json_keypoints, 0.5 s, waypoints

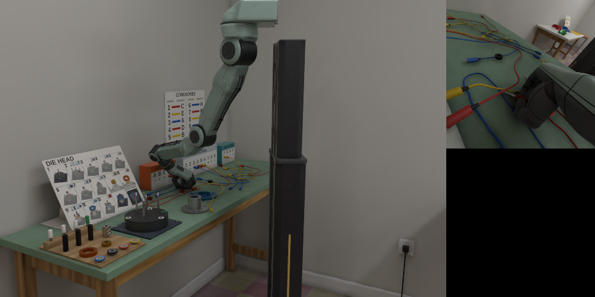R 345 -441 -1, -1 -33 -94, -100 3 0, 0, tips 22 41 128, 25 67 130, 8 53 79, -14 50 71. Base. Camera 132 1633 586, 1 -98 -18, -100 -1 0
{"arm": {"points": [346.0, -401.6, 112.1, 354.9, -441.8, -1.0, 334.9, -441.2, -1.0], "thumb": [21.7, 41.4, 127.7], "index": [24.6, 67.4, 130.2], "middle": [8.2, 52.5, 79.1], "ring": [-13.6, 49.8, 70.9]}, "base": [0.0, 0.0, 0.000]}

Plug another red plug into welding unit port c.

{"arm": {"points": [345.3, -419.5, 130.7, 355.9, -420.0, 10.8, 335.9, -419.5, 10.7], "thumb": [22.9, 49.3, 124.6], "index": [26.6, 58.4, 126.2], "middle": [8.2, 53.0, 76.4], "ring": [-13.7, 50.7, 68.3]}, "base": [0.1, 0.0, 0.000]}
